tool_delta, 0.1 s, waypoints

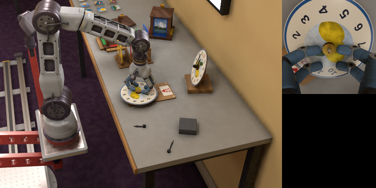R 4 1106 1405, 0 100 0, -94 0 35, 28, tips 18 -22 130, 18 22 130, -18 21 130, -18 -21 131. Camera 1132, 1 63 78, 100 -1 0

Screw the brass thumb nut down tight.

R500502500500500489501t500500500i500500500m500500500r500500500
